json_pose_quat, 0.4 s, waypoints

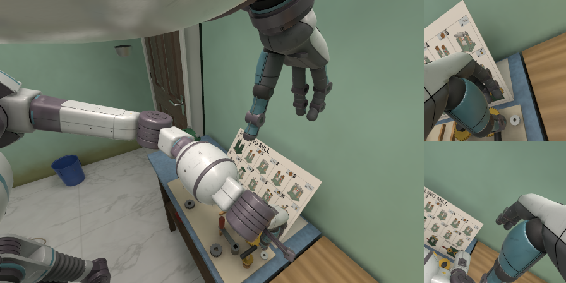R 579 -381 566, 0 0 -100, 100 0 0, 119, tips 21 -14 152, 30 130 154, 6 130 155. L 637 -389 134, 0 0 -100, -97 -23 0, 32, tips 22 -32 153, 34 -84 155, 9 -85 154. Camera 311 -566 721, 46 70 -56, 83 -55 -1
{"right": {"position": [0.579, -0.381, 0.566], "rotation": [0.002, 0.707, 0.707, 0.000], "gripper": 0.119, "thumb": [0.021, -0.014, 0.152], "index": [0.030, 0.130, 0.154], "middle": [0.006, 0.130, 0.155]}, "left": {"position": [0.637, -0.389, 0.134], "rotation": [0.000, -0.785, 0.620, 0.000], "gripper": 0.032, "thumb": [0.022, -0.032, 0.153], "index": [0.034, -0.084, 0.155], "middle": [0.009, -0.085, 0.154]}}

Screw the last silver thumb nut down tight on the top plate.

{"left": {"position": [0.637, -0.389, 0.108], "rotation": [0.003, -0.784, 0.620, -0.004], "thumb": [0.021, -0.032, 0.153]}}
